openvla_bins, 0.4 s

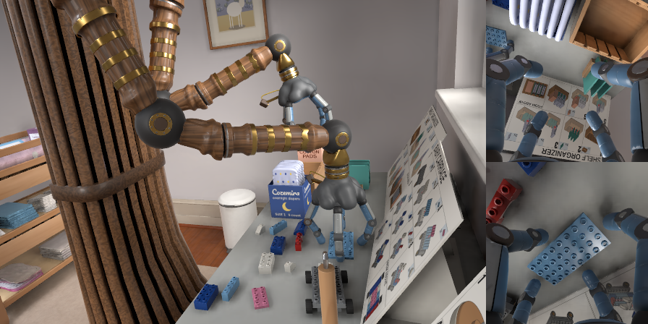R 261 205 955, 13 95 29, 95 -4 -30, 80, tips 0 -50 179, 80 0 179, 0 50 179, -80 0 179. L 225 -103 1160, 41 89 20, -61 11 78, 100, tips 0 60 179, 60 0 179, 0 -60 179, -60 0 179. Camera 526, -13 -95 -29

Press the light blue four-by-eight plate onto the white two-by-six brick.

128 128 128 128 128 128 101 128 130 128 127 128 128 128 126 128 130 128 128 126 128 128 128 128 128 130 128 128 128 128 128 128 128 128 128 128 128 128
